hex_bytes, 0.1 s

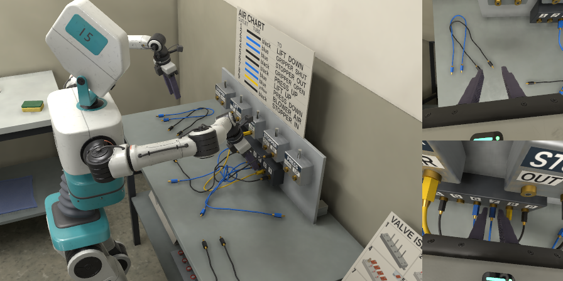R 177 1081 1580, 46 87 20, 39 1 -92, 25. L -155 931 1913, 24 96 14, 51 0 -86, 45. Base. Camera 2010, 0 52 85, 100 -1 0

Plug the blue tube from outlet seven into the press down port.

8037FC7EB800800800CD3800800800800800800A51800800800
